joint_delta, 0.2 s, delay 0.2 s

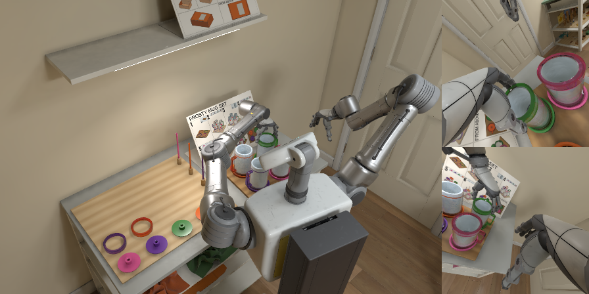R joints -3 146 -31 131 44 -2 90, 489 -465 269, 0 0 -100, 100 0 0, 104, tips 9 -10 133, 25 112 135, 7 113 135, -11 113 131. L joints 86 -3 -57 51 83 -62 -22, 665 -286 160, 2 0 -100, -9 100 0, 89, tips 11 -2 134, 26 -108 136, 7 -107 135, -11 -46 60. Torso joints 694. Base. Camera -547 536 1320, 69 -33 -64, -42 -91 1

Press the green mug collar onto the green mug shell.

R500500500500500500500500 L502499501497501498498512t499509499i500497499m500496500r500501506 B500500500
